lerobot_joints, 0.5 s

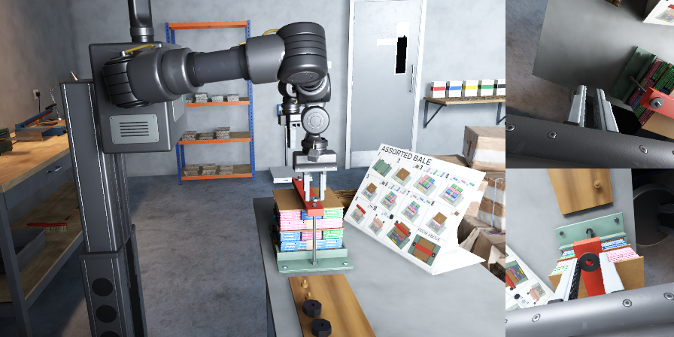R joints 99 20 -113 104 -69 3 82, 500 -152 211, 0 -1 -100, -100 -1 0, 29. L joints 100 38 -103 111 -80 4 -7, 493 267 261, 0 -1 -100, 19 -98 1, 13. Torso joints 910. Base. Camera 308 -1192 583, 3 96 -27, 100 -4 -3
{"right_j1.pos": 99.0, "right_j2.pos": 19.7, "right_j3.pos": -113.5, "right_j4.pos": 103.9, "right_j5.pos": -68.5, "right_j6.pos": 3.4, "right_j7.pos": 82.3, "right_grip.pos": 26, "left_j1.pos": 99.7, "left_j2.pos": 38.5, "left_j3.pos": -103.1, "left_j4.pos": 110.9, "left_j5.pos": -80.4, "left_j6.pos": 4.4, "left_j7.pos": -7.1, "left_grip.pos": 12, "t1.pos": 909.9, "forward.pos": 0.0, "left.pos": 0.0, "turn_left.pos": 0.0}

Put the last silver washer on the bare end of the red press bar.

{"right_j1.pos": 98.3, "right_j2.pos": 19.6, "right_j3.pos": -113.7, "right_j4.pos": 103.4, "right_j5.pos": -68.1, "right_j6.pos": 2.8, "right_j7.pos": 81.9, "right_grip.pos": 1, "left_j1.pos": 99.7, "left_j2.pos": 38.4, "left_j3.pos": -103.2, "left_j4.pos": 110.7, "left_j5.pos": -80.4, "left_j6.pos": 4.4, "left_j7.pos": -7.1, "left_grip.pos": 12, "t1.pos": 910.0, "forward.pos": 0.2, "left.pos": 0.0, "turn_left.pos": 0.0}
